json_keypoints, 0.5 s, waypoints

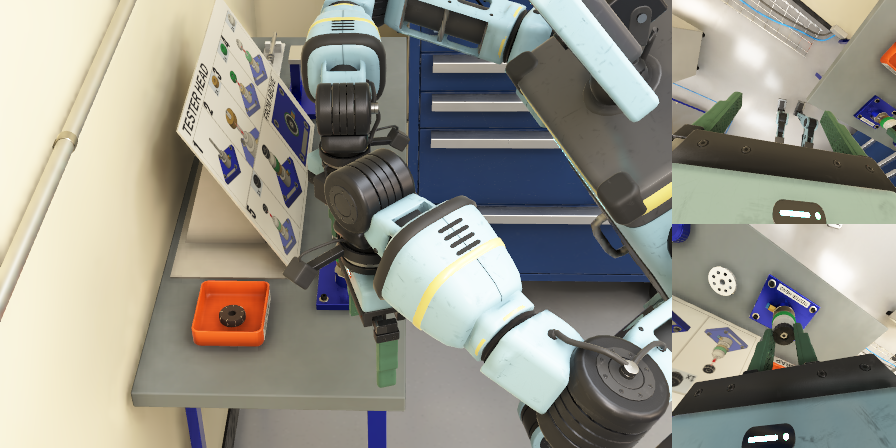R 454 -145 100, 0 0 -100, -46 89 0, 27. L 507 190 211, 0 0 -100, 0 -100 0, 110. Base. Camera 743 1085 1091, -17 -77 -61, -97 24 -3
{"right": {"points": [453.6, -144.8, 220.4, 464.3, -165.4, 100.4, 443.0, -123.9, 100.4]}, "left": {"points": [507.5, 189.9, 331.1, 507.5, 124.8, 211.1, 507.5, 254.8, 211.1]}, "base": [0.0, 0.0, 0.000]}

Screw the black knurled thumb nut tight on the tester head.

{"right": {"points": [453.5, -144.6, 220.4, 447.9, -152.8, 100.4, 459.4, -136.4, 100.4]}, "left": {"points": [507.5, 190.0, 331.1, 507.6, 124.9, 211.1, 507.5, 254.9, 211.0]}, "base": [0.1, 0.0, 0.000]}
